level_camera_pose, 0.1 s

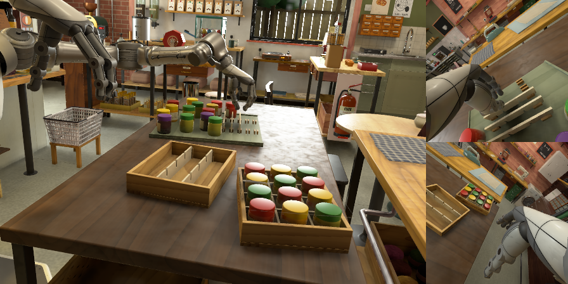R -212 111 563, 0 100 0, 98 0 -20, 104, tips 9 -10 133, 25 112 135, 6 113 135, -11 113 131. L 119 281 1255, 6 100 -1, -100 6 7, 10, tips 16 -37 134, 26 -63 136, 7 -63 135, -11 -44 71. Base. Camera 365, 2 32 95, 100 -6 0
R447528391500600500598500480104t500500500i500500500m500500500r500500500 L530570564506600499400506507010t500500500i500500500m500500500r500500500 B500500500

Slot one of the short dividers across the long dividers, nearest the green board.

L530570563
